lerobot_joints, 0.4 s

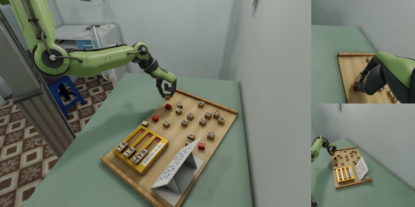R joints -13 31 97 -60 41, 388 -410 889, -11 -14 -98, 86 -51 -2, 7, tips 15 30 124, 15 62 125, 7 44 68, -10 41 59. Torso joints 893. Base. Camera 46 -919 1361, 37 67 -64, 84 -54 -8
{"j1.pos": -13.3, "j2.pos": 31.4, "j3.pos": 97.2, "j4.pos": -59.9, "j5.pos": 41.1, "grip.pos": 8, "thumb_x.pos": 15.2, "thumb_y.pos": 30.4, "thumb_z.pos": 124.1, "index_x.pos": 15.4, "index_y.pos": 61.8, "index_z.pos": 125.3, "middle_x.pos": 6.8, "middle_y.pos": 43.8, "middle_z.pos": 67.9, "ring_x.pos": -9.8, "ring_y.pos": 40.6, "ring_z.pos": 59.2, "t1.pos": 892.9, "forward.pos": 0.0, "left.pos": 0.0, "turn_left.pos": 0.0}

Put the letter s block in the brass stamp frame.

{"j1.pos": -29.3, "j2.pos": 46.4, "j3.pos": 107.8, "j4.pos": -65.2, "j5.pos": 70.2, "grip.pos": 0, "thumb_x.pos": 17.0, "thumb_y.pos": 47.0, "thumb_z.pos": 118.8, "index_x.pos": 18.5, "index_y.pos": 45.2, "index_z.pos": 119.4, "middle_x.pos": 6.8, "middle_y.pos": 43.9, "middle_z.pos": 63.4, "ring_x.pos": -9.9, "ring_y.pos": 42.0, "ring_z.pos": 56.6, "t1.pos": 892.9, "forward.pos": 0.0, "left.pos": 0.0, "turn_left.pos": 0.0}
